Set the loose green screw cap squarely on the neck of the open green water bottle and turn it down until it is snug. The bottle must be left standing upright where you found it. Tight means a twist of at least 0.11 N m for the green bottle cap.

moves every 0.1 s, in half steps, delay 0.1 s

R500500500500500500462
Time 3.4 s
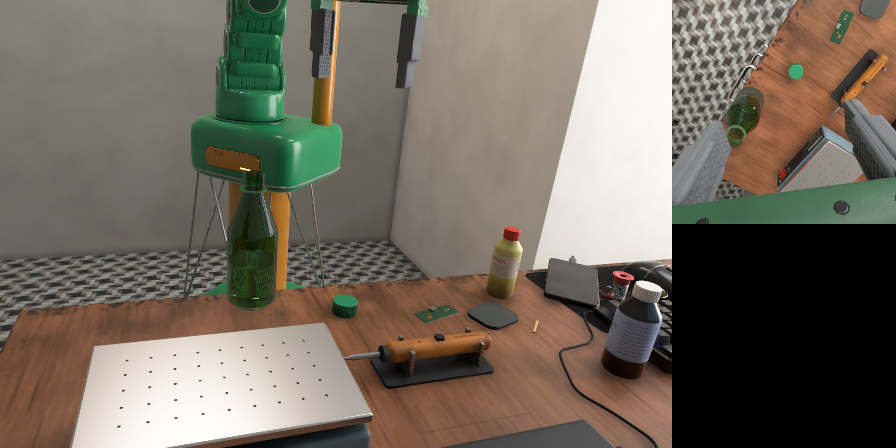C521 R507511400500600500589500454094e485422461

R500520498500486500500
R501550494500466500500
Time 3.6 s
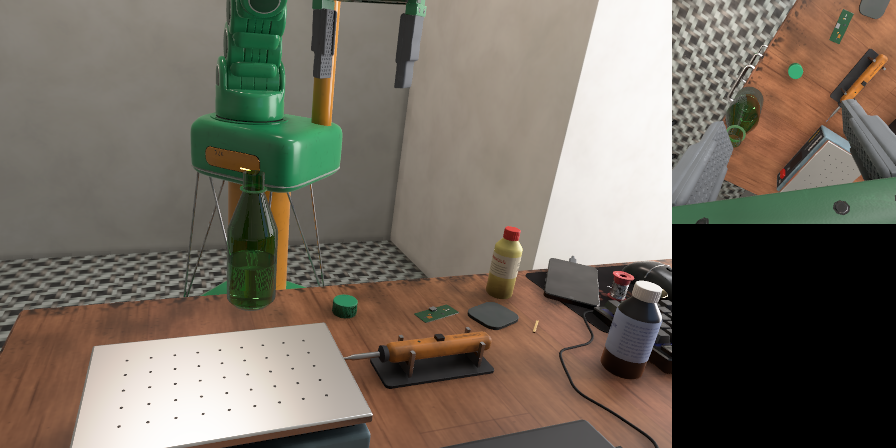C521 R507511400500600500589500455083e485422461

R502582489500444500500
R505604483500424500500
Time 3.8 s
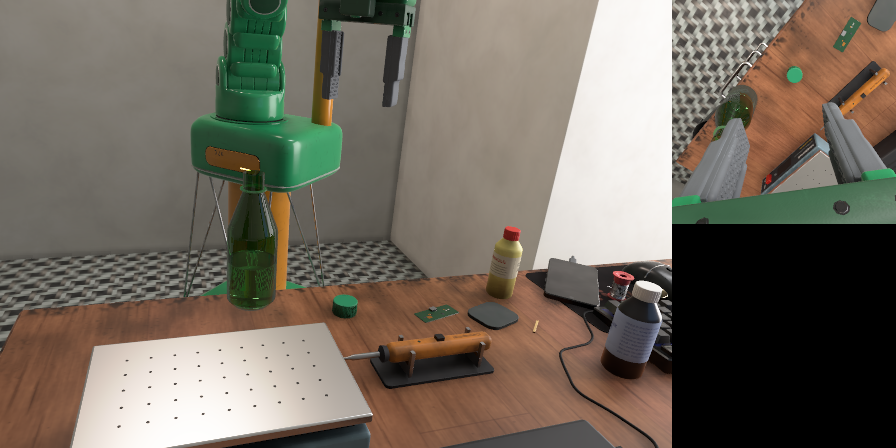C521 R507519399500600500596500470056e486425459

R504618481500416500500
R504624481498414498500
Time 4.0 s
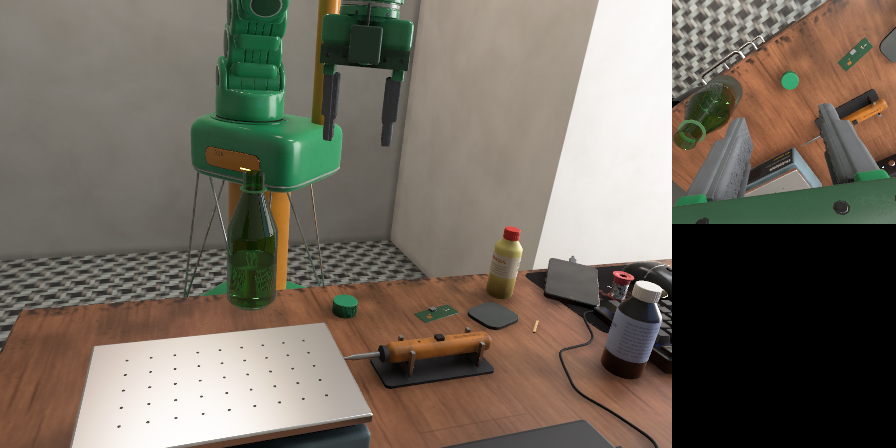C521 R507531397499600501600501501056e487431456

R504624481498414498500
R504622481498414498500
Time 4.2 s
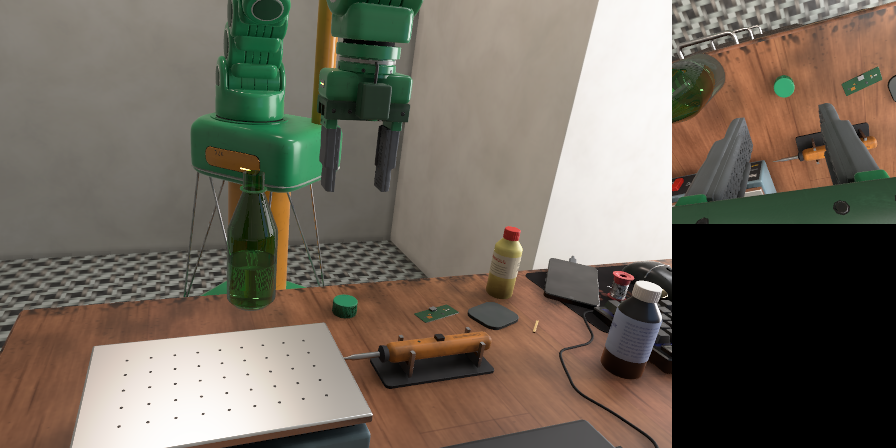C521 R508545395500600501595500532056e488439451

R503606485498426500500
R502576487498444500500
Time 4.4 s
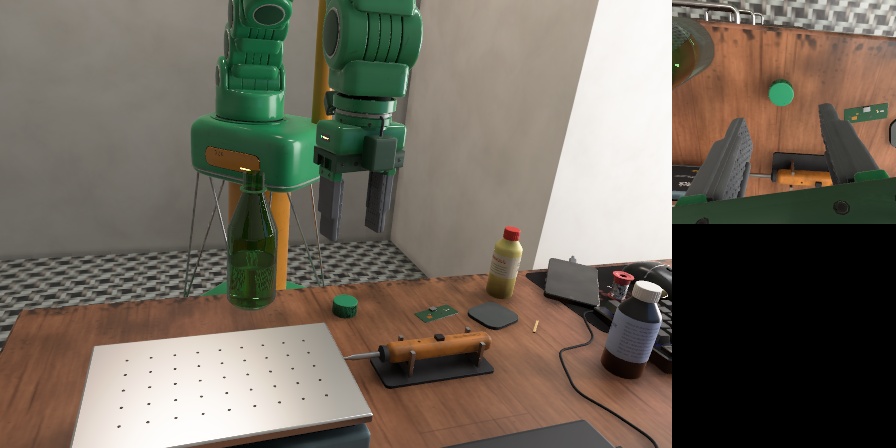C521 R508558393500600501580500560056e489448446

R503544493498466498500
hold
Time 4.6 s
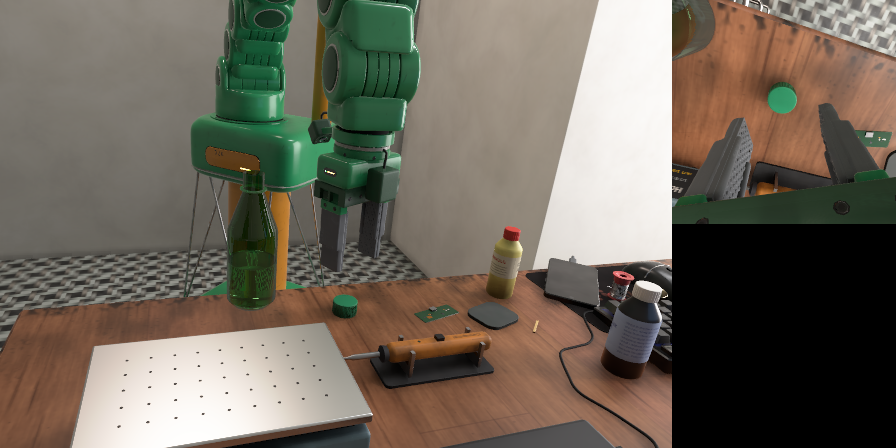C521 R508565392500600501568500573056e490455443

R500502500
hold
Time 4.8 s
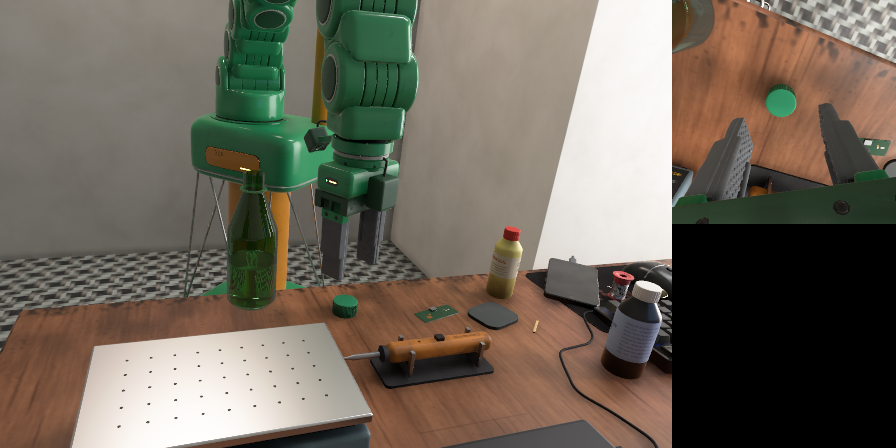C521 R508566392500600500566500575056e490456443

R500500498500500500500
hold
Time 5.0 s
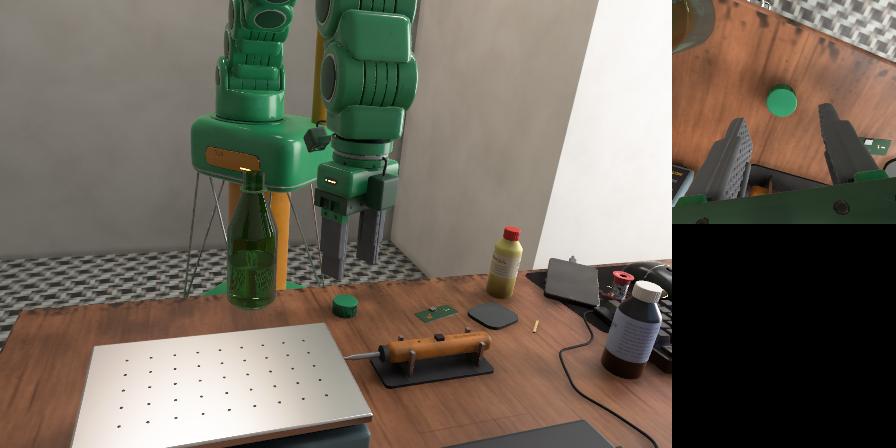C521 R508566392500600500566500575056e490456443

R500506500
R498528500
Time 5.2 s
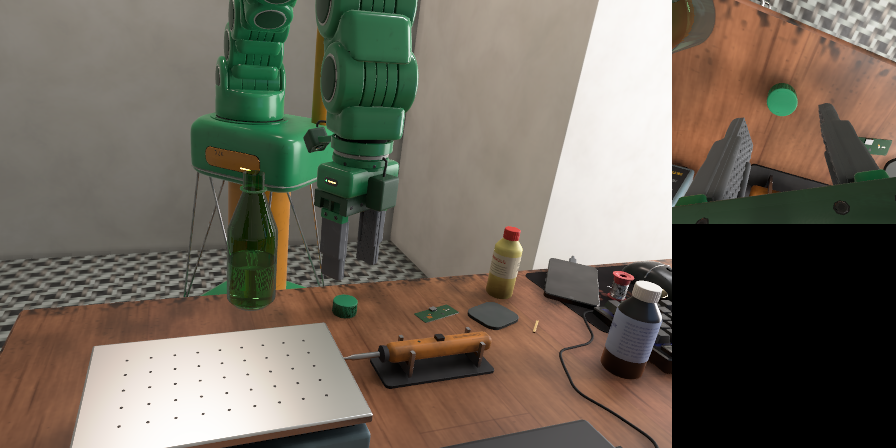C521 R508566392500600500566500575056e490456443

R498548498
R498556498
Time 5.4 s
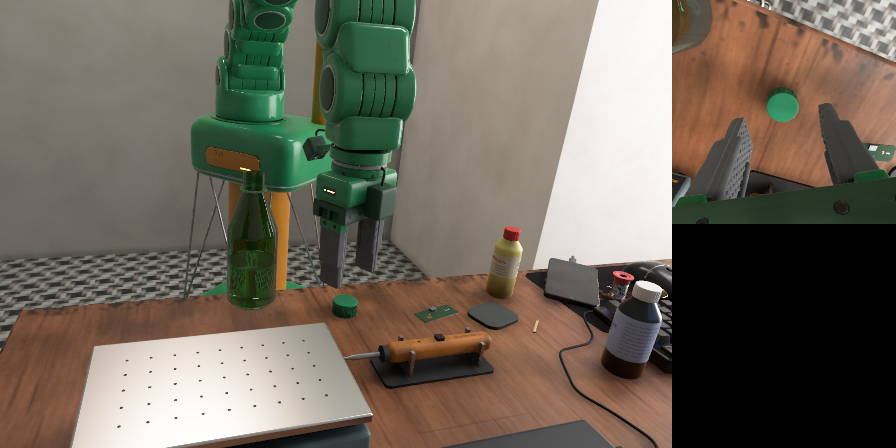C521 R508570392500600500566500575056e490458442

R498552498
R498536500
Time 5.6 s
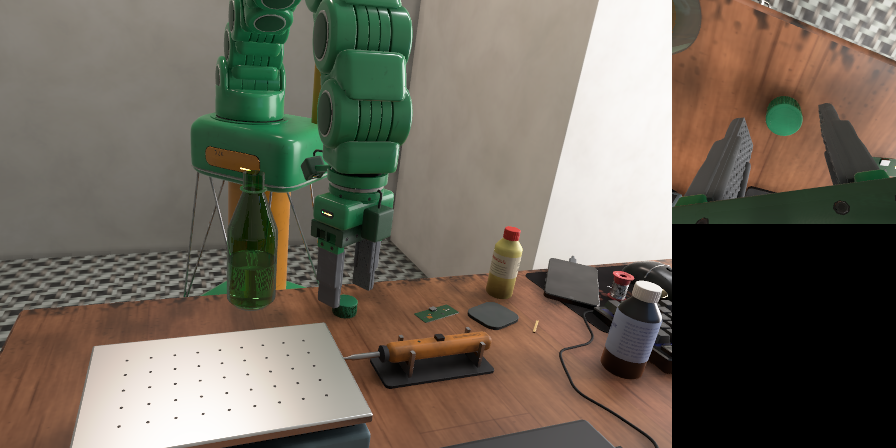C521 R508575391500600500566500575056e491463440

R500518502500500500460
R502506500500500500460
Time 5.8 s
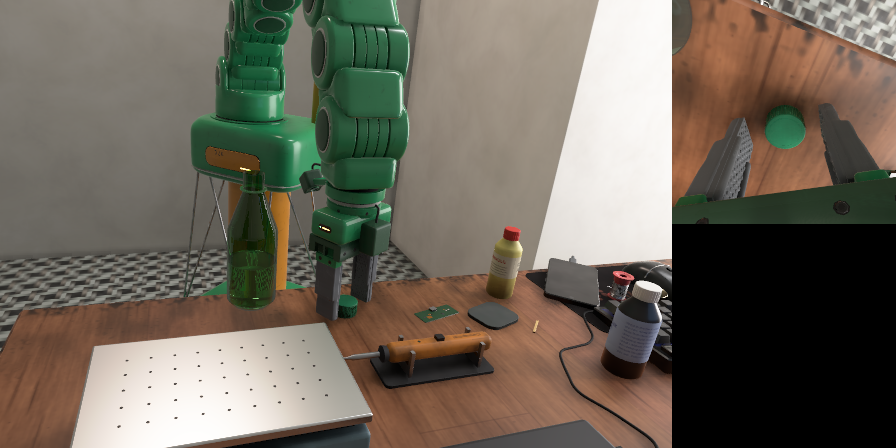C521 R508580392500600500566500575056e491466439

R500500500500500500460
R500498500500500500465
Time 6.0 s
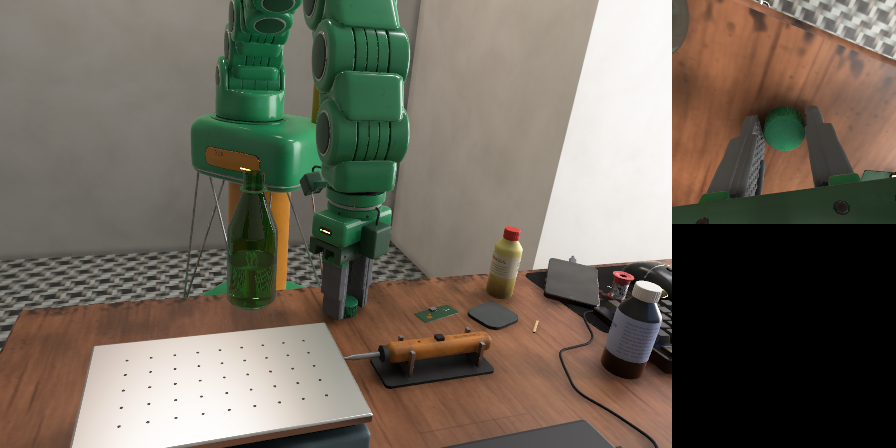C521 R508580391500600500566500575030e491467439

R500500500
hold
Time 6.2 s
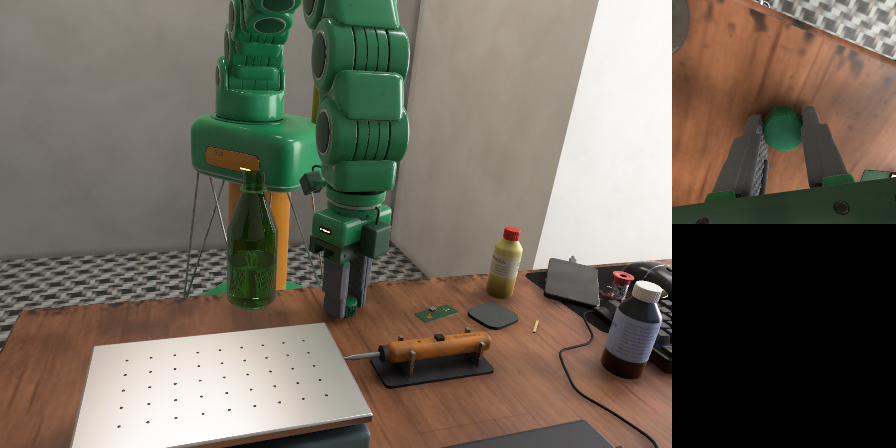C521 R508580391500600501566500575030e491466439

R500494500
R500468500
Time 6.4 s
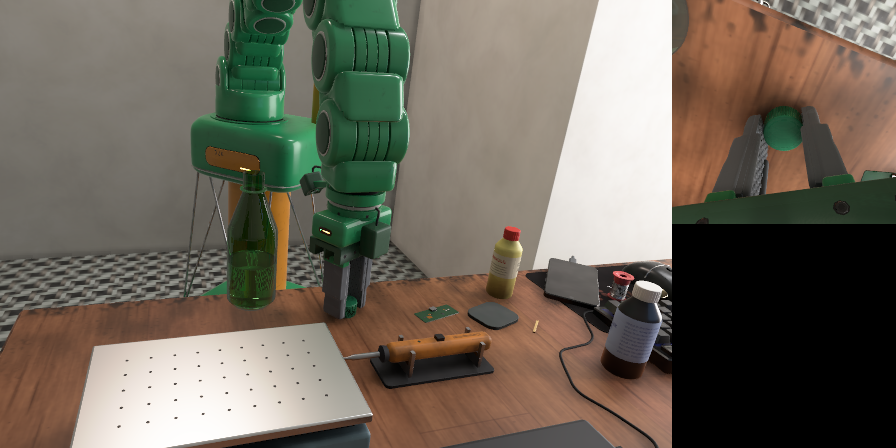C521 R508580391500600501566500575030e491467439

R498440500500496500500
R496412501500480500500
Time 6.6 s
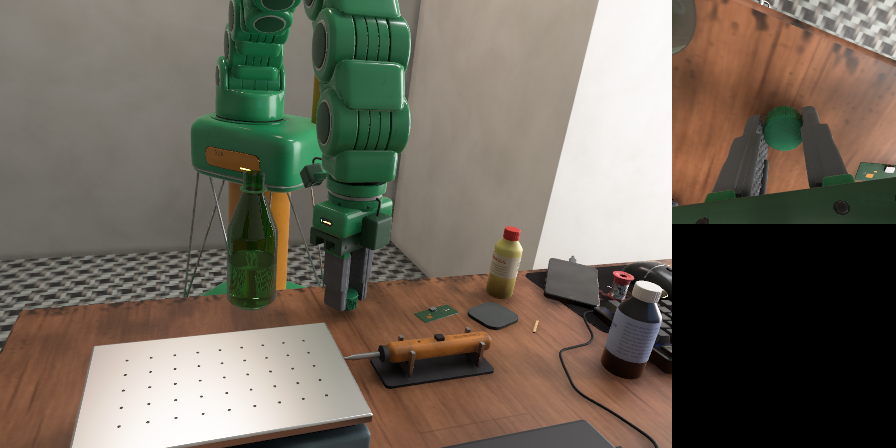C521 R508576391500600500566500576030e491464440

R494396501500460500500
R490390500500434500500
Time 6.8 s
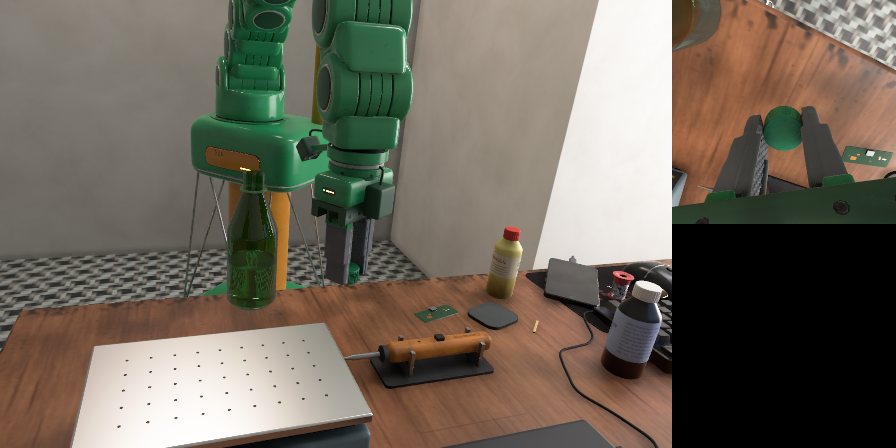C521 R507565392500600500558500582030e490458442

R486390501500412502500
R480390504502402502500
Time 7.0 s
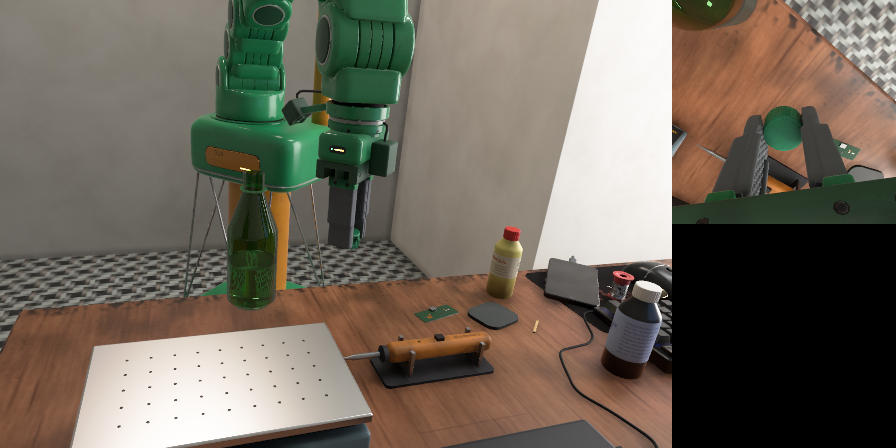C521 R506554392500600499533500595030e488450445

R470398504502402502500
R446424505502406502500
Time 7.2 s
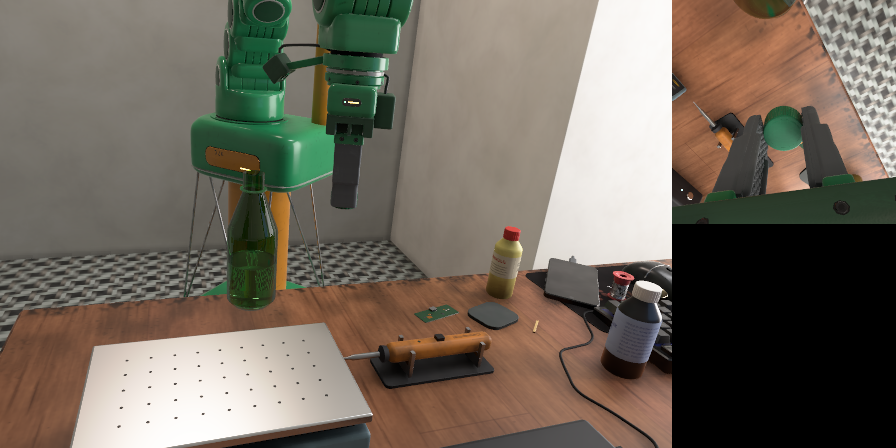C521 R504542392500600500496500600030e486442448

R425444505500408500500
R414472507500412500500
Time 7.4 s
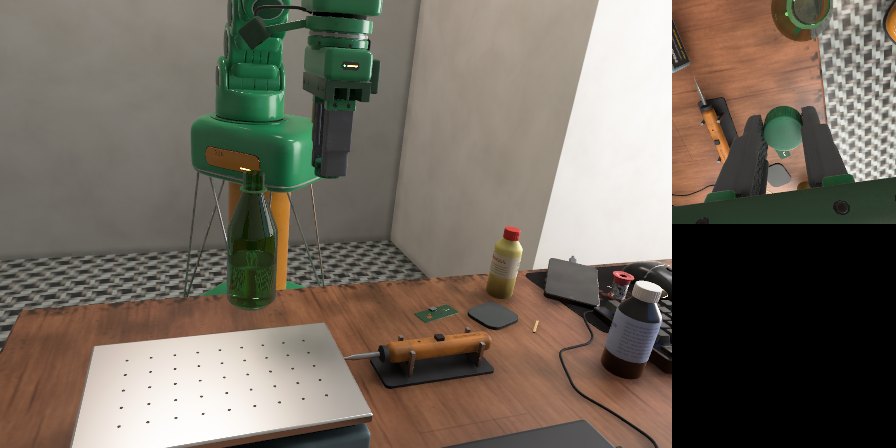C521 R497534392500600500462500593030e482436450

R410498510502416502500
R422510508502430502500
